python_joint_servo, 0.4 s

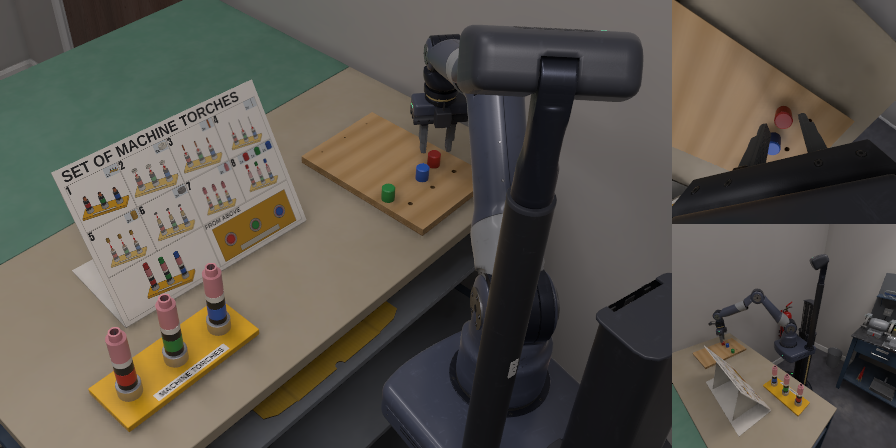R joints 27 51 61 0 68 0, 567 -258 70, 1 -1 -100, -46 -89 0, 42. Torso joints 520. Base. Camera -514 693 1147, 62 -40 -67, -54 -84 0
arm.servo_j([0.470, 0.893, 1.060, -0.002, 1.179, 0.005])
arm.gripper.move(0.042)
torso.move(0.520)
base.move(0.000, 0.000, 0.000)

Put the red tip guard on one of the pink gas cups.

arm.servo_j([0.469, 0.916, 1.069, -0.002, 1.146, 0.006])
